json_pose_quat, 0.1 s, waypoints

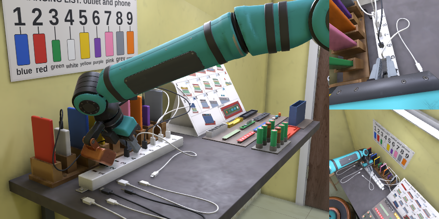R 688 176 52, 12 -62 -78, -98 -19 0, 15. Base. Camera -55 753 384, 71 -67 -23, -69 -73 -1
{"arm": {"position": [0.688, 0.176, 0.052], "rotation": [0.211, 0.727, -0.601, 0.256], "gripper": 0.015}, "base": [0.000, 0.000, 0.000]}

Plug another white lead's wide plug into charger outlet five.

{"arm": {"position": [0.688, 0.174, 0.048], "rotation": [0.206, 0.729, -0.604, 0.248], "gripper": 0.000}}
